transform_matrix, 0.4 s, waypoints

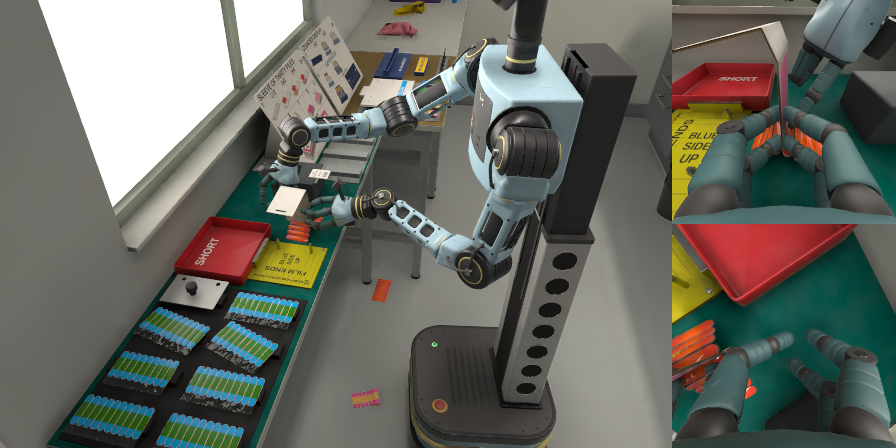R 631 -93 849, 31 18 -93, 72 -68 11, 12, tips 18 2 126, 19 30 131, -19 11 131, -19 -80 125. L 529 -32 860, 95 -15 -28, -16 -99 0, 0, tips 18 4 130, 19 -7 131, -19 -7 130, -19 4 130. Base. Camera 335 1083 1675, 9 -79 -60, -100 -8 -3
right matrix: 0.619 0.722 0.309 0.631 0.709 -0.683 0.177 -0.093 0.338 0.109 -0.935 0.849; gripper: 0.012; thumb: 0.018 0.002 0.126; index: 0.019 0.030 0.131; middle: -0.019 0.011 0.131; ring: -0.019 -0.080 0.125
left matrix: 0.281 -0.161 0.946 0.529 -0.047 -0.987 -0.154 -0.032 0.959 -0.001 -0.285 0.860; gripper: 0.000; thumb: 0.018 0.004 0.130; index: 0.019 -0.007 0.131; middle: -0.019 -0.007 0.130; ring: -0.019 0.004 0.130
base: 0.000 0.000 0.000

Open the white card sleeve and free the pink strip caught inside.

right matrix: 0.617 0.721 0.317 0.631 0.711 -0.683 0.170 -0.094 0.339 0.120 -0.933 0.844; gripper: 0.011; ring: -0.019 -0.084 0.122
left matrix: 0.277 -0.161 0.947 0.529 -0.043 -0.987 -0.156 -0.032 0.960 0.002 -0.280 0.862; thumb: 0.019 -0.024 0.110; index: 0.019 0.033 0.095; middle: -0.019 0.034 0.094; ring: -0.019 -0.036 0.093
